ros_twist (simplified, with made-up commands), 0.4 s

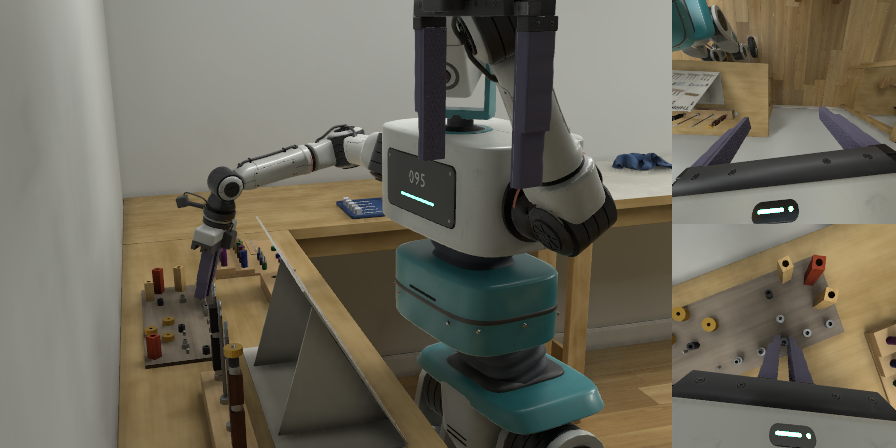R 351 -583 32, 21 -18 -96, -65 -76 0, 14. L 383 485 508, 0 0 -100, 0 100 0, 128. Base. Camera 770 1033 635, -41 -87 -27, -90 43 -2

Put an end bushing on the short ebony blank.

right_twist: {linear: {x: 0.010, y: 0.054, z: 0.099}, angular: {x: 0.00, y: 0.02, z: 0.07}}
right_gripper: {position: 0.000}
left_twist: {linear: {x: 0.000, y: 0.000, z: 0.000}, angular: {x: 0.00, y: 0.00, z: 0.00}}
left_gripper: {position: 0.128}
cmd_vel: {linear: {x: 0.000, y: 0.000}, angular: {z: 0.000}}
